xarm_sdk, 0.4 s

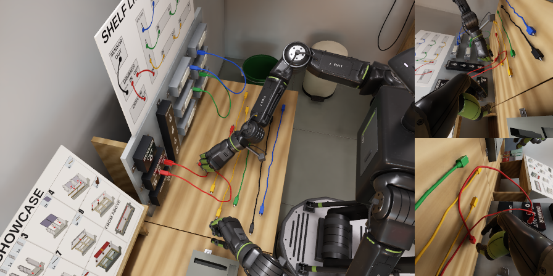R 599 65 42, 68 -19 -70, 27 96 0, 10, tips 15 29 124, 15 65 126, 6 44 74, -10 40 66, -21 39 60. L 486 344 116, 70 3 -71, -28 93 -24, 8, tips 15 -31 125, 15 -63 125, 6 -43 75, -10 -40 66, -22 -39 60. Base. Camera 365 675 1066, 20 -56 -80, -96 -28 -5
right.set_servo_cartesian([598.6, 65.4, 41.8, 179.9, 45.2, 164.1])
right.set_gripper_position(91)
right.move_thumb(15.3, 29.2, 124.2)
right.move_index(15.2, 65.0, 125.8)
right.move_middle(6.5, 43.8, 74.5)
right.move_ring(-9.6, 40.1, 66.3)
right.move_little(-21.2, 39.2, 59.5)
left.set_servo_cartesian([486.4, 344.1, 116.1, -161.5, 41.5, -150.8])
left.set_gripper_position(67)
left.move_thumb(15.2, -30.6, 124.6)
left.move_index(15.3, -62.9, 125.4)
left.move_middle(6.0, -43.3, 74.6)
left.move_ring(-9.9, -40.3, 66.3)
left.move_little(-21.6, -38.9, 60.1)
base.move(0.0, 0.0, 0.0)

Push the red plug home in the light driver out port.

right.set_servo_cartesian([601.4, 65.0, 39.0, 179.7, 45.1, 164.2])
right.set_gripper_position(90)
right.move_thumb(15.0, 29.6, 124.2)
right.move_index(15.1, 65.3, 125.8)
right.move_middle(6.4, 43.7, 73.6)
right.move_ring(-9.6, 40.2, 66.0)
right.move_little(-20.8, 39.4, 59.1)
left.set_servo_cartesian([486.2, 343.8, 116.2, -161.5, 41.5, -150.8])
left.set_gripper_position(70)
left.move_thumb(15.4, -30.9, 124.7)
left.move_index(15.0, -63.4, 125.5)
left.move_middle(5.8, -43.6, 73.7)
left.move_ring(-10.2, -40.5, 65.8)
left.move_little(-21.2, -38.9, 60.4)
